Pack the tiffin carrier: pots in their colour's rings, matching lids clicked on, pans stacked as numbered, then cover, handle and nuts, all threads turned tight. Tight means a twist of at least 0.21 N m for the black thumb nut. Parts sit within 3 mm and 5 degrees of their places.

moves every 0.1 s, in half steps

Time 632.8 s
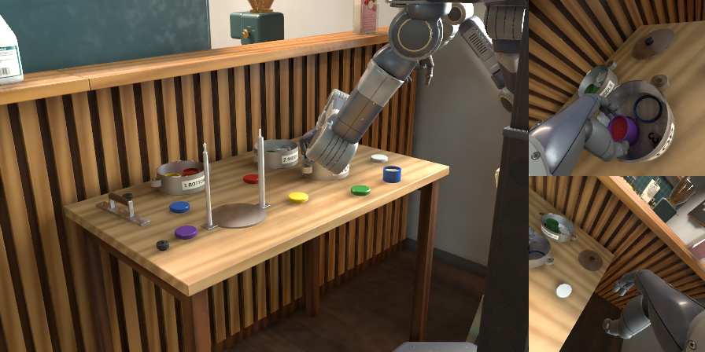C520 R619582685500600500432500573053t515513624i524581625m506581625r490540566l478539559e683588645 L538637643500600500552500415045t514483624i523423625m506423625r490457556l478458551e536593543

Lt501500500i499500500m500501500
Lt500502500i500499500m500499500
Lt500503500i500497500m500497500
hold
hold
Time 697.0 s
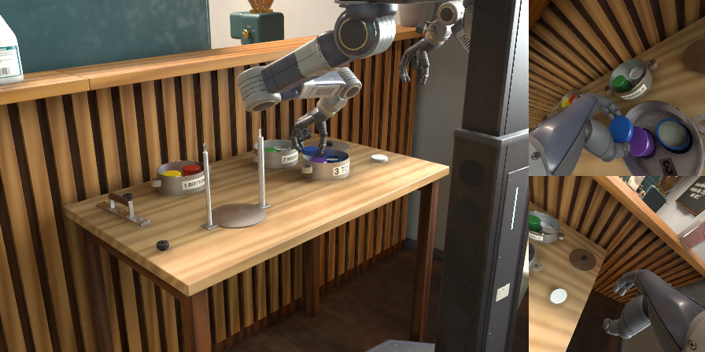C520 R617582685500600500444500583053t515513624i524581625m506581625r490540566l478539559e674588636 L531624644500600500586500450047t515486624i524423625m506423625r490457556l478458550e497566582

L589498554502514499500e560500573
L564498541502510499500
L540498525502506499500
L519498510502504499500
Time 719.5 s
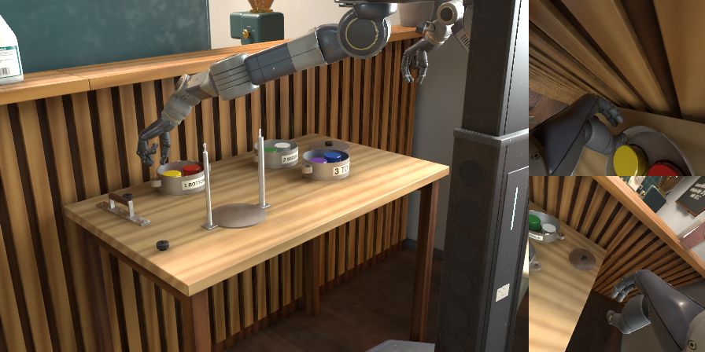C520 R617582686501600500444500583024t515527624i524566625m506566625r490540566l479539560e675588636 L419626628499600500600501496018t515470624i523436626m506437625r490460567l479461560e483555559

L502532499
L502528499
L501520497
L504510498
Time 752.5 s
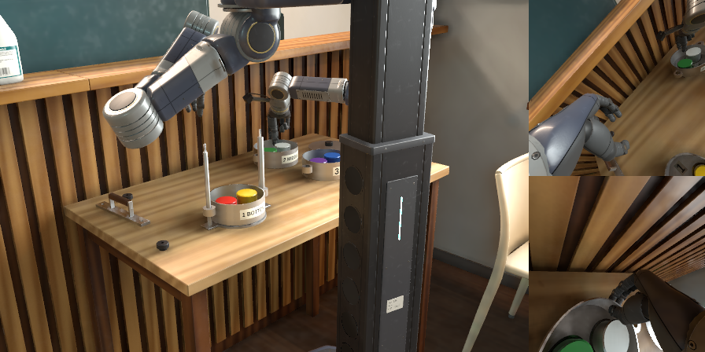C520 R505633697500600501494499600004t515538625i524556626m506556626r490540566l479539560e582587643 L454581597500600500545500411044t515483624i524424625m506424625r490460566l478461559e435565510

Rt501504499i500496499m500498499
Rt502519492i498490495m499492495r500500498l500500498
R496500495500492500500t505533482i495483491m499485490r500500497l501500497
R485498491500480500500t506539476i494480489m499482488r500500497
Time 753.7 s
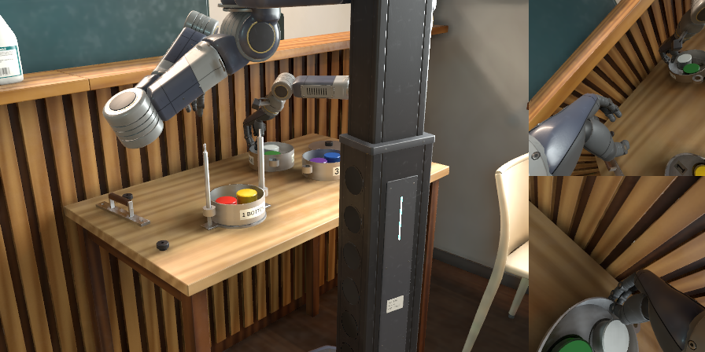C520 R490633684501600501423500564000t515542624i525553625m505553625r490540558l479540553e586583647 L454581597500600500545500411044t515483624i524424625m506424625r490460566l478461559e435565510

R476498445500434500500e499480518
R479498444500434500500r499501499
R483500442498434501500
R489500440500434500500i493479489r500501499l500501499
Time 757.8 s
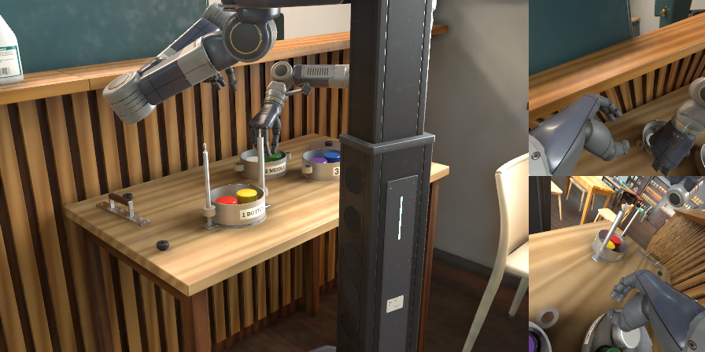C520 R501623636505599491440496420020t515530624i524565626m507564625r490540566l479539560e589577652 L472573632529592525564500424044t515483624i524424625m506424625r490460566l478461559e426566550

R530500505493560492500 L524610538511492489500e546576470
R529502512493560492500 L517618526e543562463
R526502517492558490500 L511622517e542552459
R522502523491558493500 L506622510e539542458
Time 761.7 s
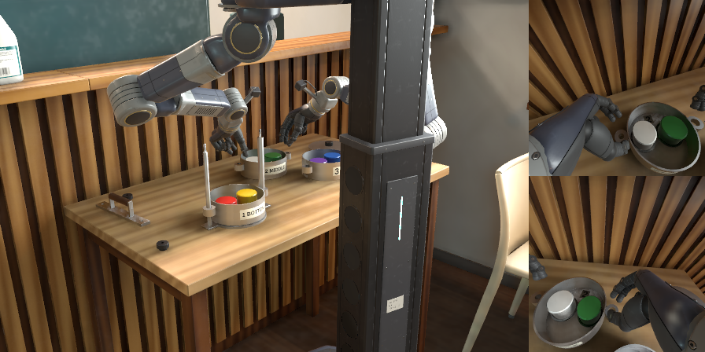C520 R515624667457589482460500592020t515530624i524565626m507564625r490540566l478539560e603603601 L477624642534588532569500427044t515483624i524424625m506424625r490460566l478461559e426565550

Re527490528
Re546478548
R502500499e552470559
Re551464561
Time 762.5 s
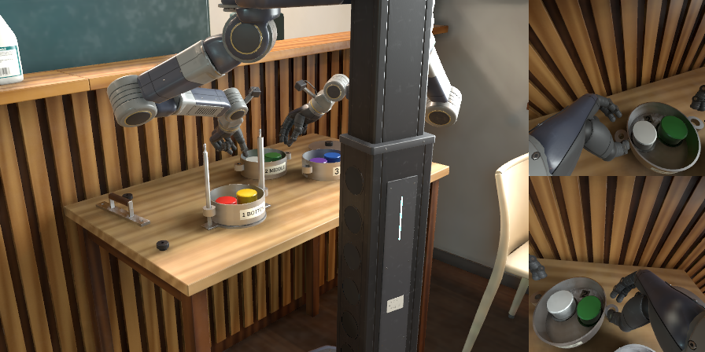C520 R515624667457589482460500592020t515530624i524565626m507564625r490540566l478539560e621590624 L477624642534588532569500427044t515483624i524424625m506424625r490460566l478461559e426565550

Re524446559
Re517444558
Re513448553
hold
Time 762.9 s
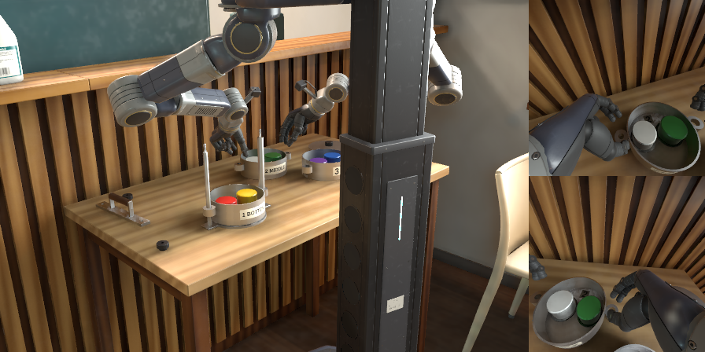C520 R515624667457589482460499592020t515530624i524565626m507564625r490540566l478539560e625578636 L477624642534588532569500427044t515483624i524424625m506424625r490460566l478461559e426565550

hold
hold
hold
R499514498498500501500t500494501i500506500m500506501 L501514497
R500530500t500488501i500512500m500512501 L500530496499500498500
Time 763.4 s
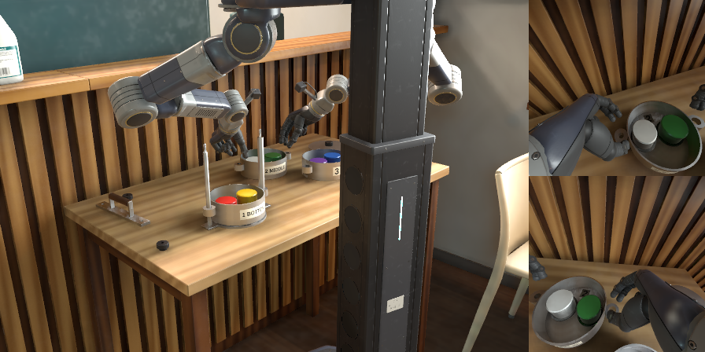C520 R515626667457588481460500592026t515527625i524568626m507567625r490540566l478539560e625578636 L477626642534588532569500427044t515483624i524424625m506424625r490460566l478461559e426566550

R499538498t500489500m500511500 L500538496
R501540497e494512491 L499540498e509518496
R502536499e495510493 L502536499e511516500
R502530499e495510493 L504530498e510514498
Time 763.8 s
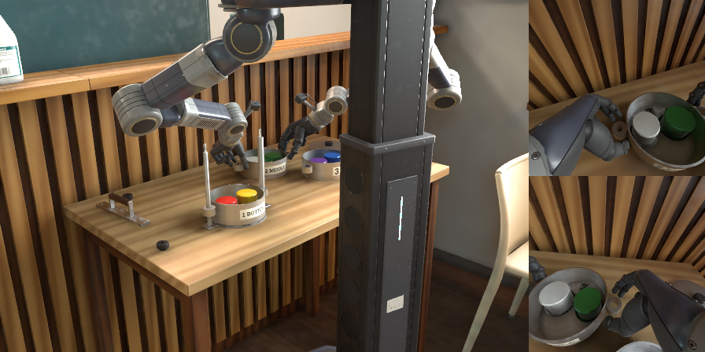C520 R515635667457588481460500592044t515518624i524576626m507576625r490540566l478539560e624580634 L477635642534588532569499427044t515483624i524424625m506424625r490460566l478461559e428570548

R501516497e496506495 L501516497e506508500
R501506497 Le502502499
hold
hold
Rt500505500i500495500m500496500 L502500499t500496500i500504500m500503500
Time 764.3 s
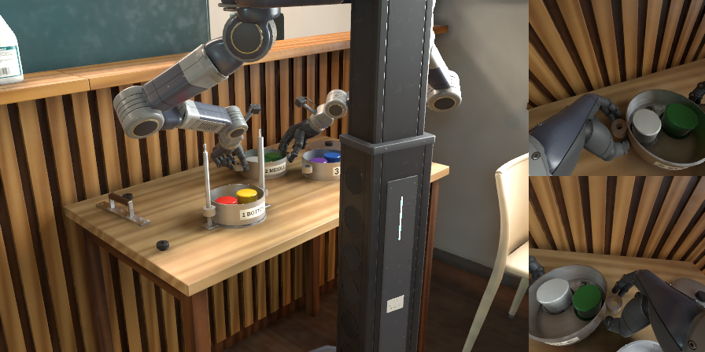C520 R515636667457588481460500592044t515518624i524576626m507576625r490540566l478539560e624581633 L477636642534588532569499427044t515483624i524424625m506424625r490460566l478461559e429571548

Rt500513500i500487500m500488500 Lt500488500i500512500m500511500
Lt500488500i500512500
Rt501505499i500497499m500498499l500500499 Lt500496500i499502500m500501500
Rt502517495i499493497m499495497r500500498l501501498 L499498498t501484495i499506498m500506498r500500498l501500499
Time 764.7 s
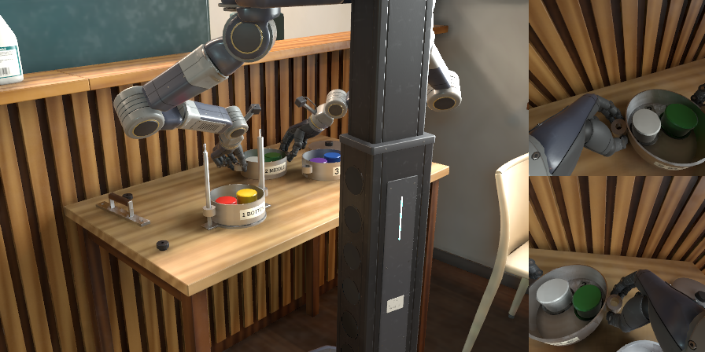C520 R515636667457588481460500592026t515526625i524567626m507567625r490540566l478539560e624581633 L478636642534588532569499427026t515474625i524434626m506433625r490460566l478461559e429571548

Rt504531488i498486495m499488494r500500497l501500497 Lt503469488i498514495m500513494r500500497l501500497
Rt504537483i497480493m499483493r500500497l501501497 Lt505462482i498520493m499518492
Rt504536483i497479493r500500497 Li497521493m499518492r500500497l501500497
R502494499t505537482i497477492m499482493r500500497l501500498 L501494497t505463482i496523492m499520492r500500497
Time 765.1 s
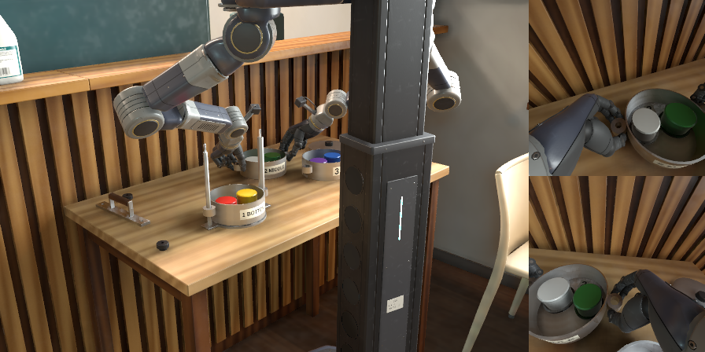C520 R515637667457588481460500592022t515530623i524567625m506566624r490540562l479540556e624581633 L477636642534588532569499427021t515470623i525433625m505433624r491460563l479461556e429571548

R502478499t505536483i497478492r500500497l500500498 L501478497t505465483i496522492m500519492l500500498
R502456499t504533485i497479493m500484494r500500497l500500498 L499456498t504467486i497521493m501517494r499500497l500500498
R501422497t503530487i496481493m501486494l500500498 L499424498t504470487i498519493m501515494l500500498e476458510
R502390499t503527489i497483494m500488495r500501497l500501498 L499392498t503473490i498517495m500513495r500499497l500499498e470440517
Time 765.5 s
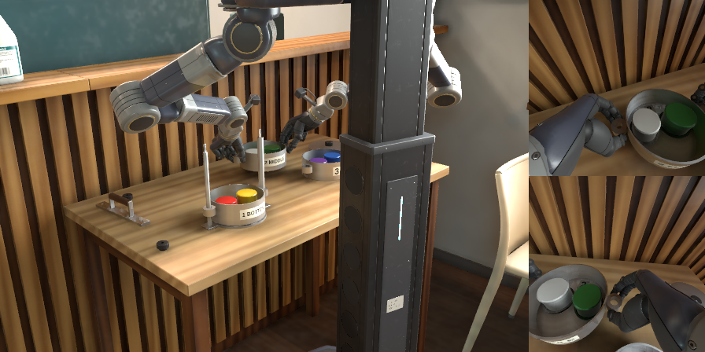C520 R515630667457588481460500592022t515530624i525567625m506566624r490540559l479540554e625578636 L477630642534588532569499427022t515471624i523433625m506434625r490460560l479461554e426567549

R502376499t502525491i497484495m500489496l500501498 L501376497t503476492i499514496m499512496r500499498l500499498e468432517
R502374499t502524492i498485496m500490497e503444549 L499374498t502478493m500511496r500499498e473430518
R502374499t502523492i498486496r499501499l500501499e498438548 L499374498t502480493i499512496m500509496r500499499l500499499e477426518
R502372499t502522492i498487496m500491497l500501499e495434547 L499374498t502481494i498511497m500508497e481422516
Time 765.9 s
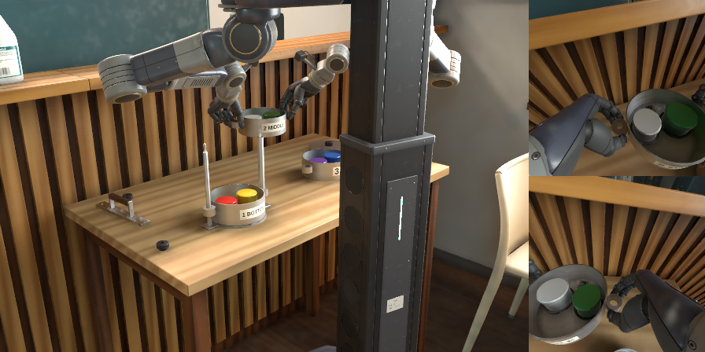C520 R515603667457588481460500592023t515529624i524566625m506565624r490541557l478541552e626566646 L477603642534588532569499427022t515472624i524434625m506434625r490459557l479460552e420551553

R502376499t502521493i498488496m500492497r500501499e492432544 L501376497i498510497m500507497r500499499l500499499e486424514
R502384499t501520493r500502499e490434539 L501386497t502480494i498511497m500508497r499499499e489430511
R502412499e490448528 L501412497t502479493r499499499e495446504
R502444499e493468516 L501444497t502478492i498512496m500509496r500499499e497466503
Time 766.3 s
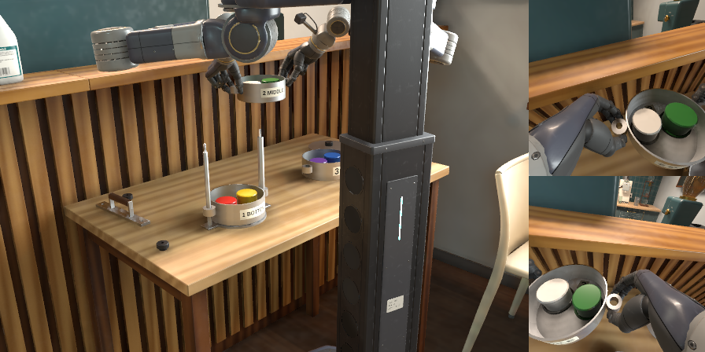C520 R515576667457588481460500592023t515528624i524566625m507565624r490543556l478542551e624552654 L477576642534588532569499427023t515472624i524434625m506434625r490458556l478459551e418536555

R500472500e497486508 L499472498t502477492e500484500
R500490500t502523492i498487496e499496503 Li498513496m499510496r500499500
Lt502475491i498514496m499511496
Lt502474491
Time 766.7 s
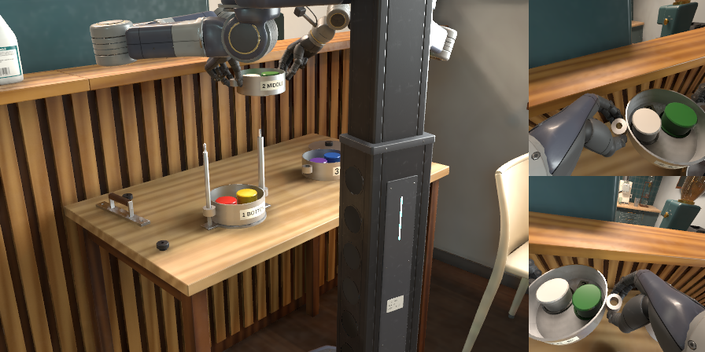C520 R515573667457588481460500592023t515528624i524566625m507565624r490543556l478542551e624550655 L477573642534588532569499427022t515472624i524434625m506434624r490457556l478459551e418534556

B499500501
B493499505
Lt503476491m500510496 B481497514
Lt503477492i497513496 B467494524
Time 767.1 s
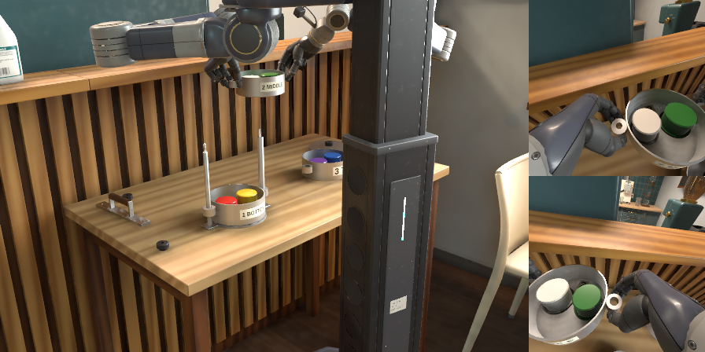C520 R514574665458588480458501591023t515528624i524566625m507565624r490543556l478542551e624550653 L477574639534588532570499429022t515472624i524434625m506434624r490457556l478459551e420534550

L507492486503500501500m500509497 B455492533
Lt502478493 B447490539
R506494493 B442489543
Li499513496 B441489544
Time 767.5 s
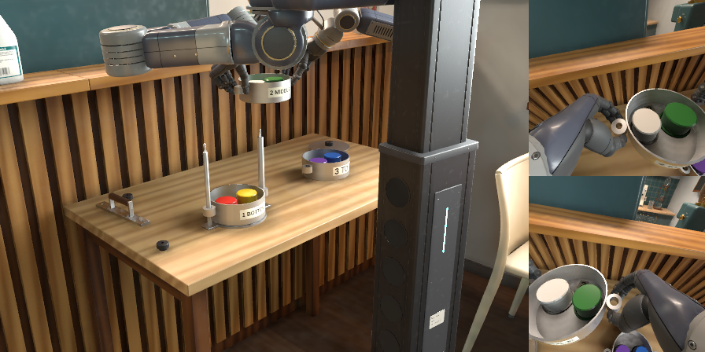C520 R517572640460588476448500585023t515528624i524566625m507565624r490543556l478542551e626550643 L483572610530588537578500437022t515472624i523434625m506434625r490457556l478459551e435534517

B444489542
B449490538
B458492532
B469495523
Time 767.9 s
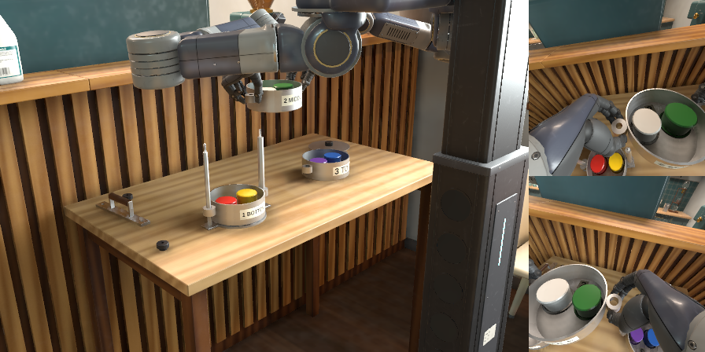C520 R521573619463588471438500579023t515528624i524566625m507565624r490543556l478542551e629550634 L491573585525588540585500447022t515472624i524434625m506434625r490457556l478459551e455534487

Lt502479493i498512496 B482497513
Lm500508497
hold
Lt502478493m500509497
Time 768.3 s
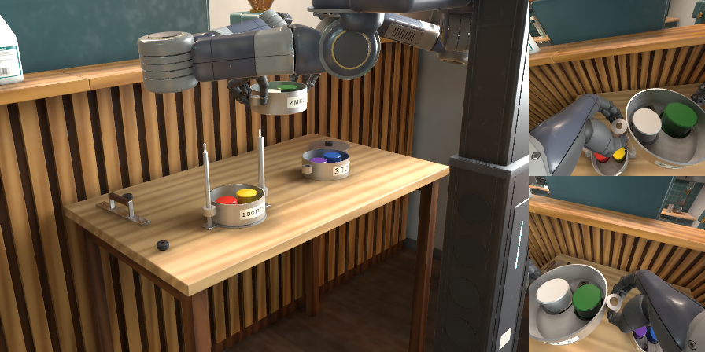C520 R522573615464588470437500577023t515528624i524566625m507565624r490543556l478542551e630550632 L493573580524588540586500449022t515472624i524434625m506434625r490457556l478459551e459534481

hold
hold
hold
hold
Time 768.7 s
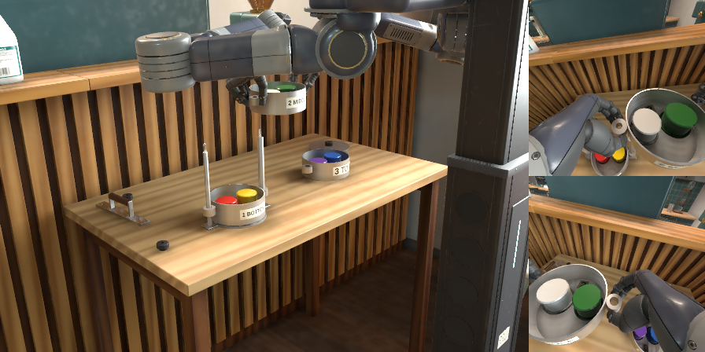C520 R522573615464588470437500577023t515528624i524566625m507565624r490543556l478542551e630550632 L493573580524588540586500449022t515472624i524434625m506434625r490457556l478459551e459534481

hold
hold
hold
R489498494500502500500 L488498496500502500500
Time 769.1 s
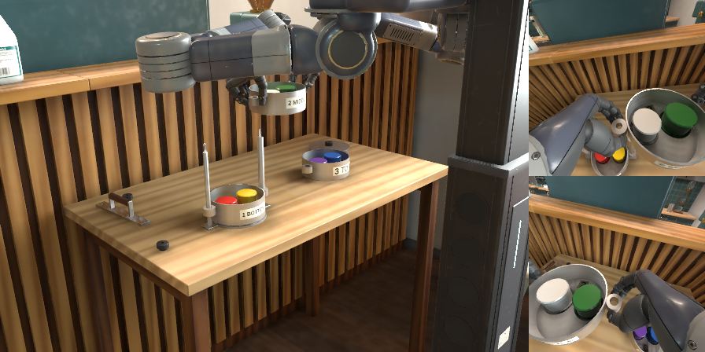C520 R522573615464588470437500577023t515528624i524566625m507565624r490543556l478542551e630550632 L492573580524588540586500449022t515472624i524434625m506434625r490457556l478459551e459534481

R472500490500504500500 L467500494500504500500
R445506486500506500500 L435506494500506500500
R420512483500508500500 L407512495500510500500e515506436
R410514480500510500500 L396512493500512500500e516500444
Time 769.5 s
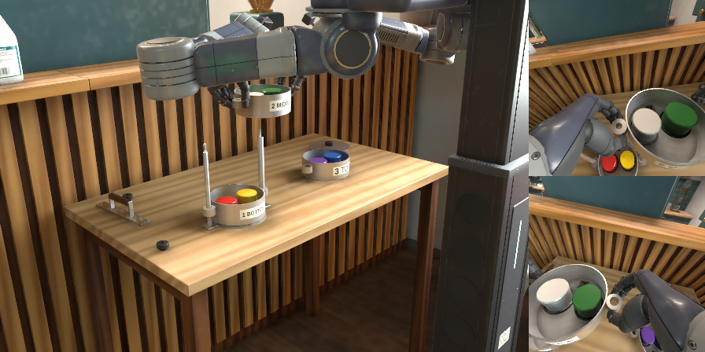C520 R510575613463588471440501580023t515528624i524566625m507565624r490543556l478542551e616550635 L479575580526589538583499445022t515472624i524434625m506434625r490457556l478459551e461536471

R414510481501510502500 L400510493501510502500e513504462
R438506486499508503500 L429506494501506502500e507504475
R465502493499506503500 L459502495500504500500e503498492
R488498496 L484498498
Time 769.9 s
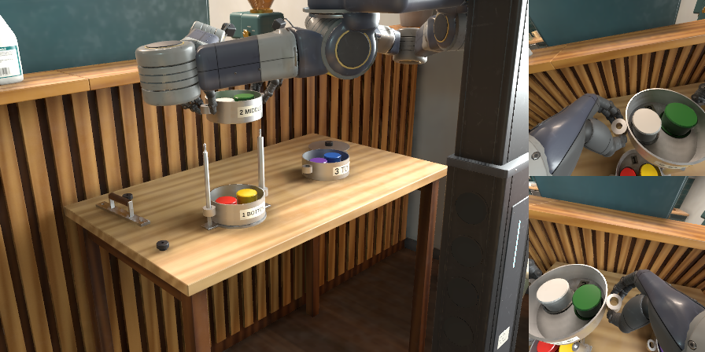C520 R496577610461588473445501583023t515528624i524566625m507565624r490543556l478542551e600550635 L463577579528588537580499440022t515472624i524434625m506434625r490457556l478459551e463536465

L498496501501500502500
hold
L504498498
hold
